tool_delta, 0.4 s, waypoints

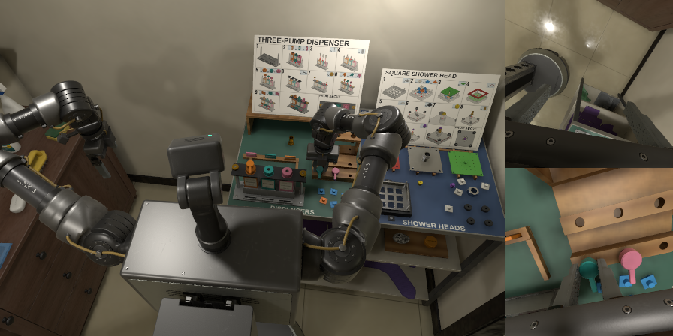R 195 1149 822, 0 100 0, 99 0 -16, 27. L -497 891 698, 0 100 0, -5 0 100, 110. Base. Camera 2057, -4 81 59, 100 6 0

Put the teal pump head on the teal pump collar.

R494487407500500500495 L500500500 B500500500
